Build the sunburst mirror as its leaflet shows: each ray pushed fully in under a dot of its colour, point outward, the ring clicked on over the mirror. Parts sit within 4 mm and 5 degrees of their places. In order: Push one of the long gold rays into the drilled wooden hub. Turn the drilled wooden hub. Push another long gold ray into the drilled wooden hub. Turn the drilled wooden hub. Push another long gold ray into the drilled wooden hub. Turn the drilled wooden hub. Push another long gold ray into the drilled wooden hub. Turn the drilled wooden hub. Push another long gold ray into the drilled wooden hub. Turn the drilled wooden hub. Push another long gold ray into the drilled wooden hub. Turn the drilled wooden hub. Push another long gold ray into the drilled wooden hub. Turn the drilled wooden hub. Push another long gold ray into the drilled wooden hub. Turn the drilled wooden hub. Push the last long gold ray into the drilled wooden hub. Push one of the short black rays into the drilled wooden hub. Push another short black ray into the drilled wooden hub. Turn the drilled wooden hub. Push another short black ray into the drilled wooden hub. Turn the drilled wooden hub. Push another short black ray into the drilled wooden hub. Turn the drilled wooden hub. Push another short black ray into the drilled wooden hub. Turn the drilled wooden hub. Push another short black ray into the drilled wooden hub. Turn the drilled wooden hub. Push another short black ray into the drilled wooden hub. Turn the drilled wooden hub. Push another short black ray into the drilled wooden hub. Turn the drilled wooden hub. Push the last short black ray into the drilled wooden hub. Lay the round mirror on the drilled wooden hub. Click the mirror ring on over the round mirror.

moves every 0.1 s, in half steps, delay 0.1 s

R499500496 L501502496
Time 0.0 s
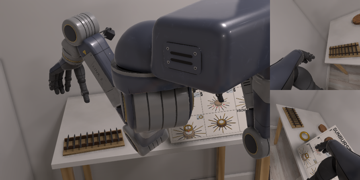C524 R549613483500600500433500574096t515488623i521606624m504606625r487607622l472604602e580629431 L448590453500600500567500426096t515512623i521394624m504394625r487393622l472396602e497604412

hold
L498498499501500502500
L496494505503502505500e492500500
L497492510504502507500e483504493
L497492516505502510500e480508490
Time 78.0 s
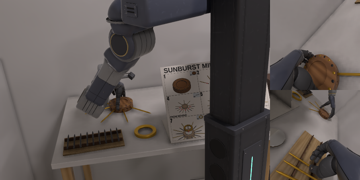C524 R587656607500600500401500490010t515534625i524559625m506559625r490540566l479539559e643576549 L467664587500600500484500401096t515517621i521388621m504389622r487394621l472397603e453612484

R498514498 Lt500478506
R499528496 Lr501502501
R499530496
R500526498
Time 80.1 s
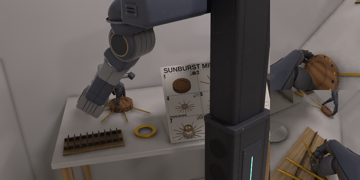C524 R587664607500600500401500490000t516545622i524554624m506552624r490540562l479540556e641582550 L467664587500600500484500401096t515518621i521389621m504389623r487395622l472397603e453612484

Rt499498502i500497501m500499502
Rt499492501i500503501m500505501r500501504l500500504
Rt500491500i500505500m500507500
Rt500492500
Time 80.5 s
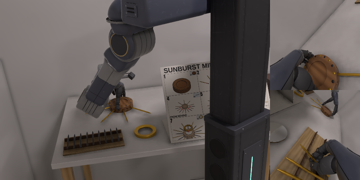C524 R587664607500600500401500490000t515540624i524554626m506554625r490540566l479539560e641582550 L467664587500600500484500401096t515518621i521389621m504389623r487395622l472397603e453612484

Rm500504500
hold
hold
hold
R500492498
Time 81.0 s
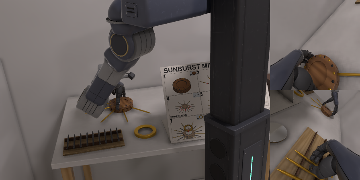C524 R587664607500600500401500490010t515534624i524559626m506559625r490540566l479539560e641582550 L467664587500600500484500401096t515518621i521389621m504389623r487395622l472397603e453612484

R500484498e504486502
R498474498e508478501
R499470496
R500470498
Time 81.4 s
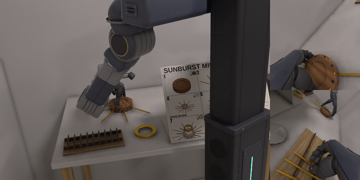C524 R587659607500600500401500490011t515534625i524559626m506559625r490540566l479539560e642578550 L467664587500600500484500401096t515518621i521389621m504389623r487395622l472397603e453612484

R498474498
R498484498
hold
Lt500480505m500508501r501503501
